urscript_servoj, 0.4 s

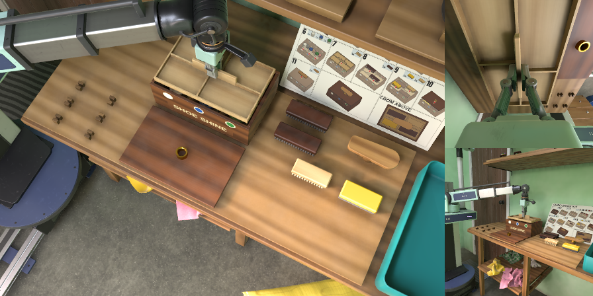R joints -30 99 130 129 0 -99 30, 663 359 159, 0 0 -100, 0 -100 0, 7. Torso joints 588. Base. Camera 988 -167 1236, -18 31 -93, 89 46 -2
servoj([-0.5270, 1.7227, 0.130, 0.129, 0.0063, -1.7236, 0.5249])
rq_move(236)
set_torso([0.588])
set_base([0.000, 0.000, 0.0000])

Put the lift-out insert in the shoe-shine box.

servoj([-0.5271, 1.6726, 0.127, 0.125, 0.0058, -1.6652, 0.5245])
rq_move(255)
